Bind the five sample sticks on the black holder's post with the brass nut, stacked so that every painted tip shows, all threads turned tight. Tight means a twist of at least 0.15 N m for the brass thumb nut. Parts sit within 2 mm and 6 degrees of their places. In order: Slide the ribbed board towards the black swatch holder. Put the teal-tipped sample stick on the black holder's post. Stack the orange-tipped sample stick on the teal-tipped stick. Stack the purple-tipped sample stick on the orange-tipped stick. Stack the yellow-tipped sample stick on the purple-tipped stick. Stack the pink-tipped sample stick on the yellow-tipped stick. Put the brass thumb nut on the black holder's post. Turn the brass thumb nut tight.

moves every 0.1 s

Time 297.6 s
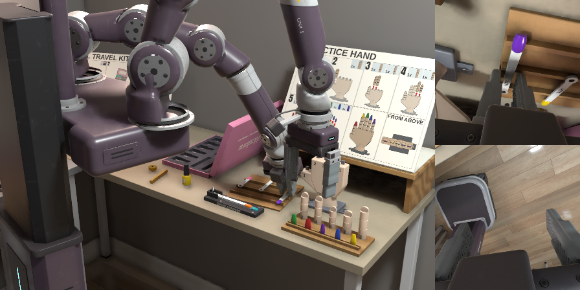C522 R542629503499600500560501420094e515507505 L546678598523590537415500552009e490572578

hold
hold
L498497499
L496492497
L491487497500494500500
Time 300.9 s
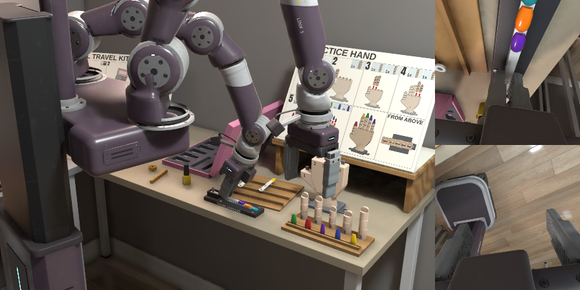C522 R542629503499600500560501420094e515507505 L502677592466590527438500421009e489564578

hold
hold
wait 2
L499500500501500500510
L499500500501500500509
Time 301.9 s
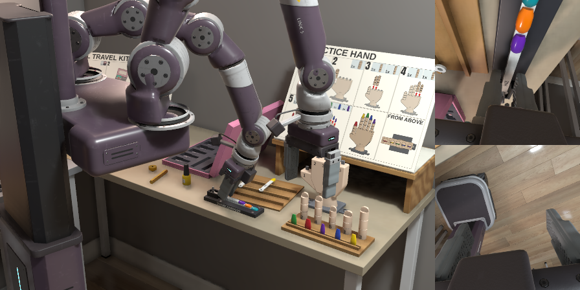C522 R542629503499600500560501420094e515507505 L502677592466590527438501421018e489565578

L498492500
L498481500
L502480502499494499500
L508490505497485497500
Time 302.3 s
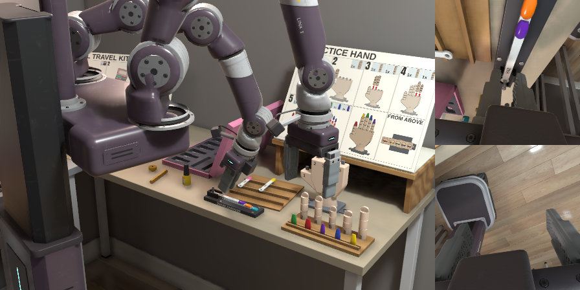C522 R542629503499600500560501420094e515507505 L503671593466591524443501418018e488559579

L514499508496474494500
L519502511496465492500
L524503514497459489500
L528503516499454487500
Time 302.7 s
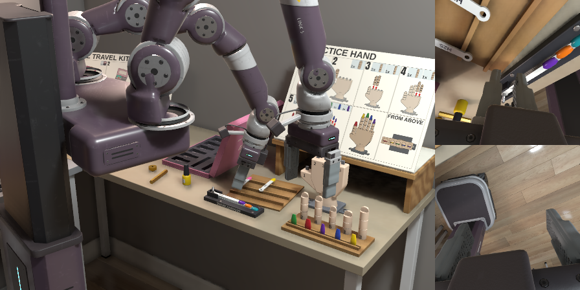C522 R543629503499600500561501420094e515507505 L510672597469595505485501401018e489561590

L531503518501452487500
Re500500500 L531504519503451487500e500503522
L530503519505453487500
L527503519506456489500
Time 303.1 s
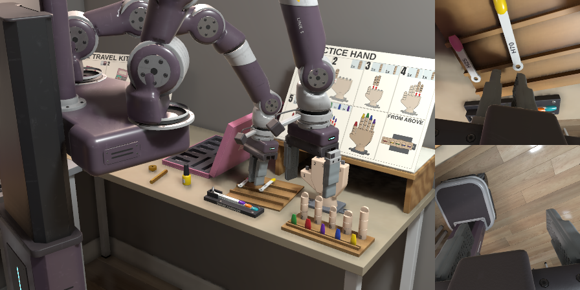C522 R542629503499600500560501420094e515507505 L524674605489599494553501415018e489562599

L523502518507462491500
L518502515506470493500
L512501510505480496500
L505500504502490498500
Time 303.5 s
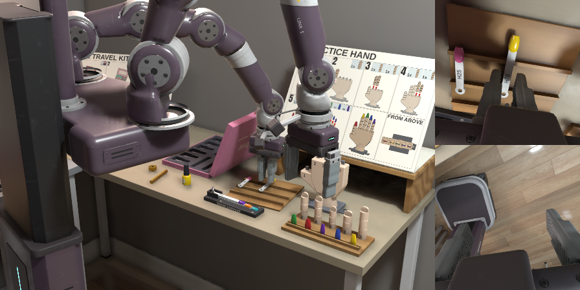C522 R542629503499600500560501420094e515507505 L532675611500600500586500449018e488565601

hold
hold
L499504502501501500500
L500508504501502500500
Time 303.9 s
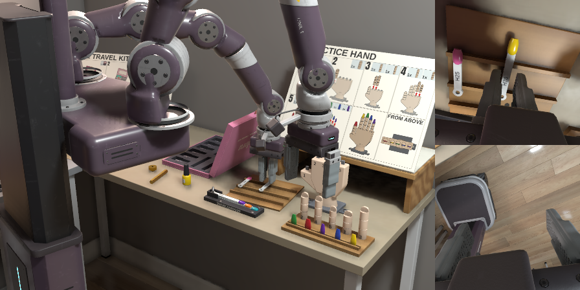C522 R542629503499600500560501420094e515507505 L533676612500600500586500449018e488566601

L499508503
L499505502
L499504501
L499502500
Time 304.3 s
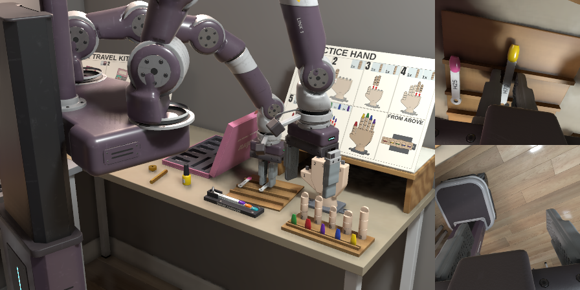C522 R542629503499600500560501420094e515507505 L533679613500600501586500448018e488569602

hold
hold
hold
L499499500500500500482
hold
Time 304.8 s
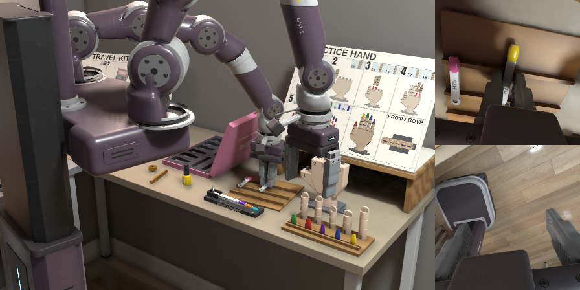C522 R542629503499600500560501420094e515507505 L533679613500600501586500448010e488569601

hold
hold
L498497500
L498491500
L496487499500505500500
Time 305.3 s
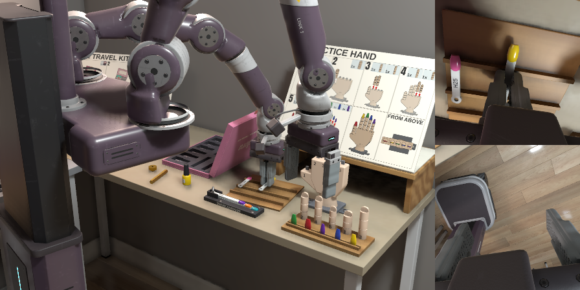C522 R542629503499600500560501420094e515507505 L533678612500600501586500448009e488568601

L490486495500515500500
L484487491500526500500
L478489488500534500500
L474493486499540501500
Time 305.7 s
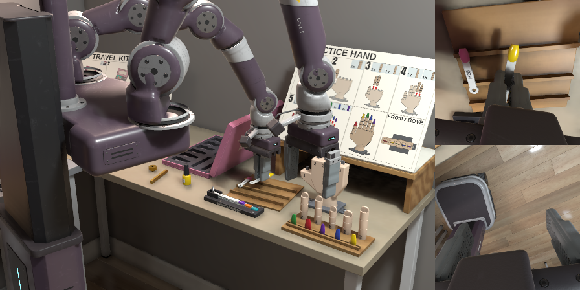C522 R542629503499600500560501420094e515507505 L527673609501600501563500422009e488558600

L472496484499545501500
L471498484500547501500
L470499483500549500500
L471499484500547500500
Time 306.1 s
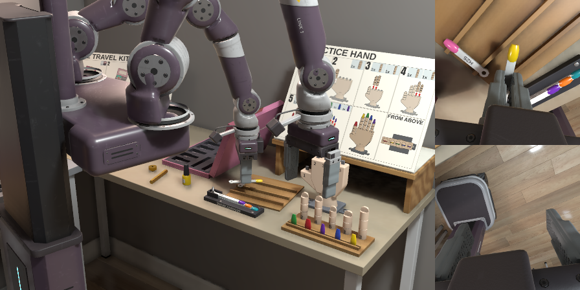C522 R542629503499600500560501420094e515507505 L515672602501600500498500400009e486551596

L473500485500543501500
L477501487500537501500
L481502490500530500500
L487501494500520500500
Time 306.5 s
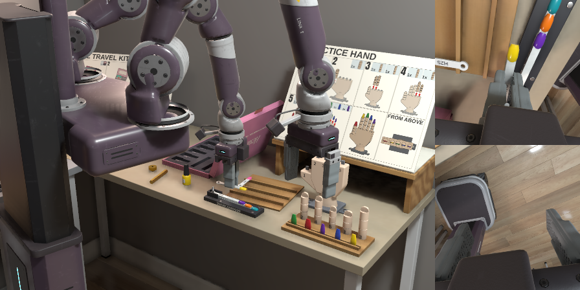C522 R542629503499600500560501420094e515507505 L507672597501600501449501414009e485549593

L493501497500509500500
hold
hold
hold
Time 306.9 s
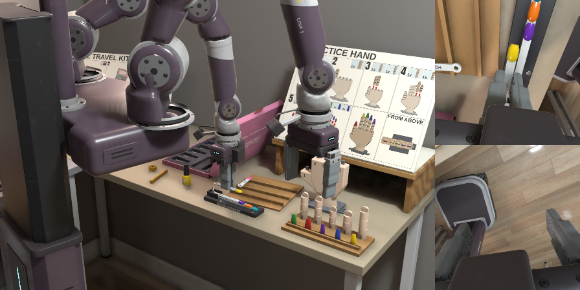C522 R542629503499600500560501420094e515507505 L504673595501600501439501421009e485549592

L495498495
L492498491
L493500492499500500500
L496501496499500501500
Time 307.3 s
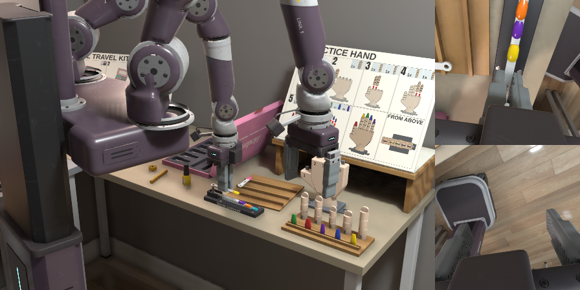C522 R542629503499600500560501420094e515507505 L502673593501600500439501421009e484548591

L498502499
L499504500
L498508500
L498511500
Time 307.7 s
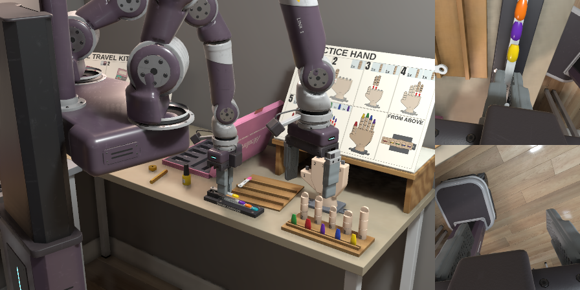C522 R542629503499600500560501420094e515507505 L502676592499600500439500421009e485550591

L499509500
L499504500
hold
hold
L499499501500500499510
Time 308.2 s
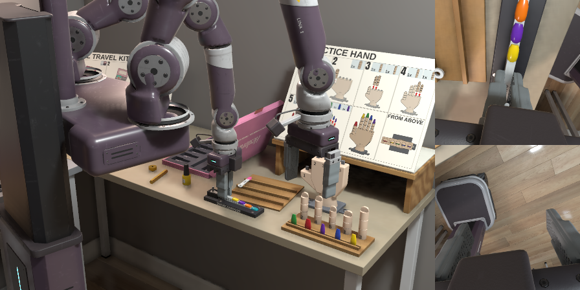C522 R542629503499600500560501420094e515507505 L502678592500600500439500421009e485553591

L499500501500500500509
L499500500500500500500
hold
L499497500
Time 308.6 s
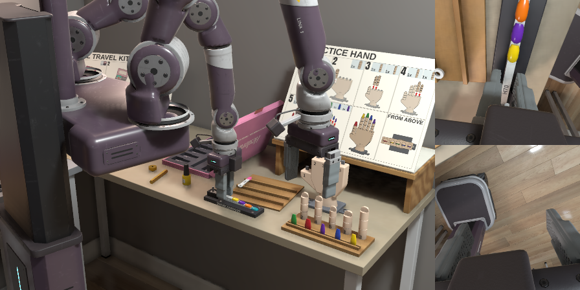C522 R542629503499600500560501420094e515507505 L502678592500600500439500421018e486553591

L499488500
L500480501500498499500
L506485502498487497500
L514495504496473493500
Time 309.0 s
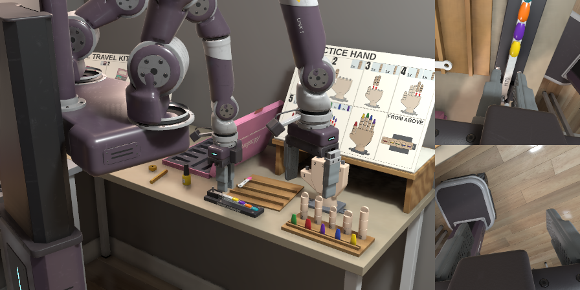C522 R542629503499600500560501420094e515507505 L503672593502600499445500416018e484548591

L521500507496461489500
L525501511497454486500
L525501516499449484500
L521500521502446483500
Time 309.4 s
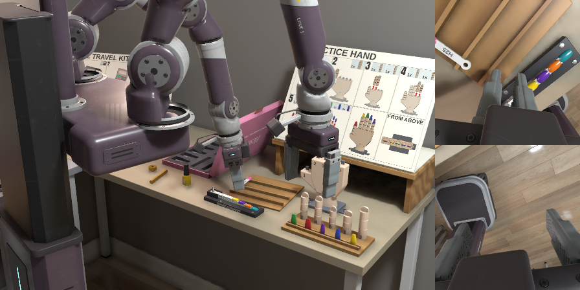C522 R542629503499600500560501420094e515507505 L513673597521598503507501400018e477552592

L516500526505447483500
L510500529507452486500e499512491
L503501531508459489500e504511493
Re501500500 L498501530508466492500e505511496
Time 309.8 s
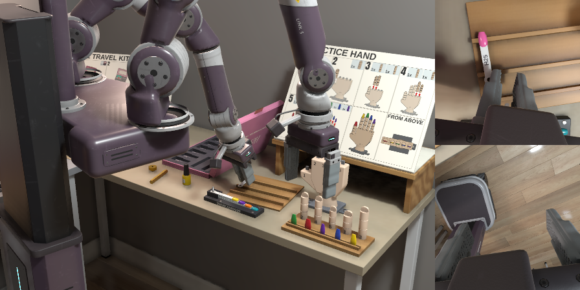C522 R542629503499600500560501420094e514508505 L518673608530592527566500425018e476557589

L496500525506476495500
L496500520505485497500
L497500511503493498500
hold
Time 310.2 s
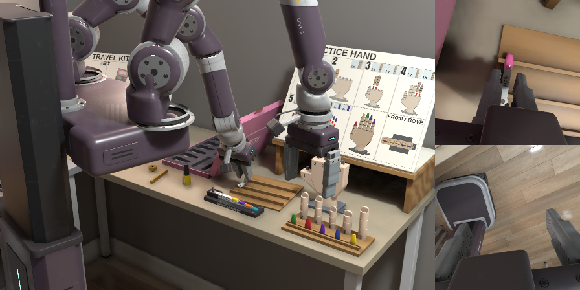C522 R542629503499600500560501420094e515507505 L517674618525587543586500449018e477560590

hold
hold
L500503502
L501507504
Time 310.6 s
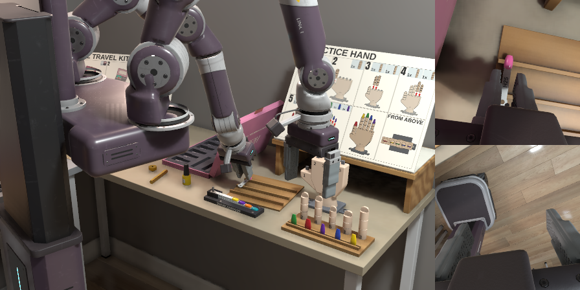C522 R542629503499600500560501420094e515507505 L518674618525587543586500450018e477560590

L501507504
L501505502500500500500
L500503501
L499501501
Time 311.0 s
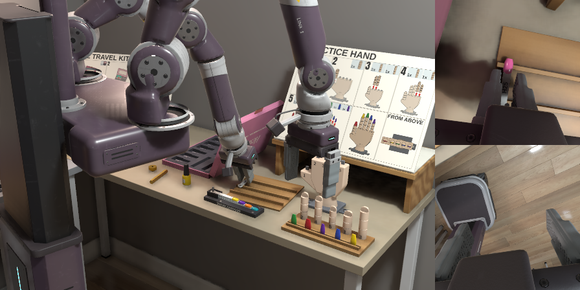C522 R542629503499600500560501420094e515507505 L518677619525587543586500450018e478563591

L499500501
hold
hold
L498499500500500500482
hold
